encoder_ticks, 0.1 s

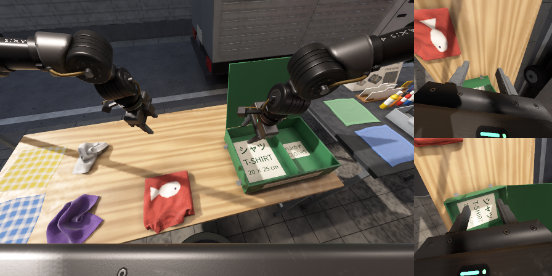R joints 118 28 -122 127 -50 -9 79, 487 -150 1112, 29 21 -93, 91 22 34, 59. L joints 110 36 -110 115 -65 -2 73, 533 210 1112, 24 -13 -96, 96 -9 26, 61. Torso joints 853. Base. Head 0 52. Camera 126 0 1542, 61 0 -79, 0 -100 0
3391,2372,659,3498,1476,1946,2949,59,3298,2457,792,3362,1303,2030,2876,61,853,0,0,2048,2048,2640

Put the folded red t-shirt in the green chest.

3391,2374,658,3498,1477,1945,2947,59,3297,2454,792,3360,1303,2030,2876,61,853,-8,0,2122,2047,2640
